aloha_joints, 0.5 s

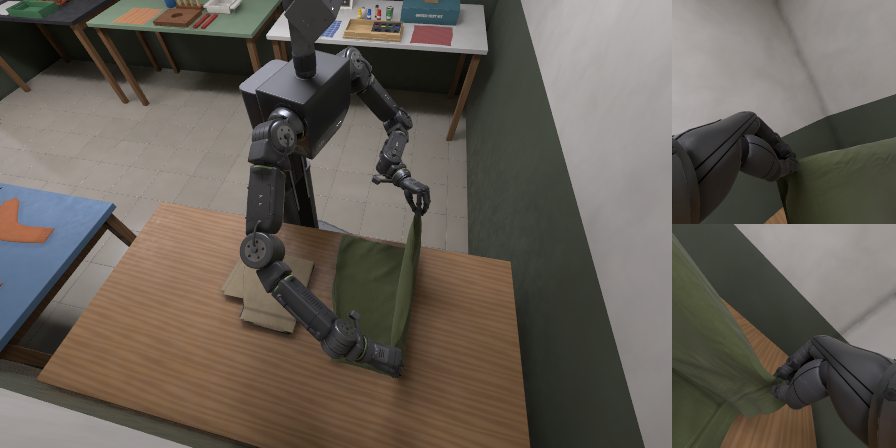R joints 30 58 -30 59 104 -35 -51, 595 -498 160, 30 8 -95, 92 24 31, 0, tips 12 29 104, 19 40 105, 4 40 106, -11 38 102, -23 40 92. L joints 36 23 -70 116 -29 -52 87, 490 -92 280, 55 -54 -63, -71 9 -70, 0, tips 12 -30 105, 17 -41 105, 3 -40 106, -11 -38 103, -23 -40 92. Torso joints 842. Base. Camera 568 -700 1045, -31 48 -82, 87 49 -4
[0.628, 0.394, -1.228, 2.032, -0.515, -0.913, 1.525, 0.00, 0.012, -0.030, 0.105, 0.017, -0.041, 0.105, 0.003, -0.040, 0.106, -0.011, -0.038, 0.103, -0.023, -0.040, 0.092, 0.528, 1.004, -0.515, 1.030, 1.816, -0.611, -0.894, 0.00, 0.012, 0.029, 0.104, 0.019, 0.040, 0.105, 0.004, 0.040, 0.106, -0.011, 0.038, 0.102, -0.023, 0.040, 0.092, 0.842, 0.000, 0.000, 0.000]

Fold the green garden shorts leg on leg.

[0.628, 0.395, -1.228, 2.034, -0.514, -0.913, 1.524, 0.00, 0.014, -0.042, 0.101, 0.017, -0.033, 0.102, 0.004, -0.037, 0.104, -0.011, -0.038, 0.103, -0.023, -0.040, 0.092, 0.528, 1.004, -0.515, 1.030, 1.817, -0.611, -0.894, 0.00, 0.015, 0.049, 0.096, 0.016, 0.028, 0.099, 0.004, 0.032, 0.102, -0.011, 0.038, 0.102, -0.023, 0.040, 0.092, 0.842, 0.000, 0.000, 0.000]
